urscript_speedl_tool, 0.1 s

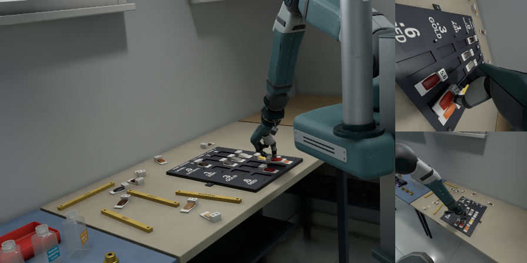R 196 534 1550, 38 90 21, -81 21 55, 5, tips 15 33 124, 15 62 125, 7 44 65. Base. Camera 582, -3 26 96, 99 11 0

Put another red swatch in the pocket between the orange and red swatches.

speedl(in_tool([0.021, 0.008, 0.038, -0.11, -0.12, 0.07]), a=5)
rq_move(255)
set_thumb([0.000, 0.000, 0.000])
set_index([0.000, 0.000, 0.000])
set_middle([0.000, 0.000, 0.000])
set_base([0.000, 0.000, 0.00])
